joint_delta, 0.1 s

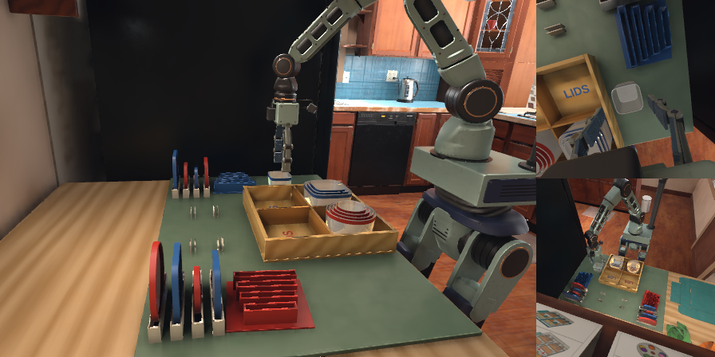R joints 21 32 -7 104 5 45 -31, 466 -215 118, 0 1 -100, 1 -100 -1, 92. Torso joints 422. Base. Camera 718 786 408, -20 -93 -32, -98 19 4

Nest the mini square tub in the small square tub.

R502507500494500493498500
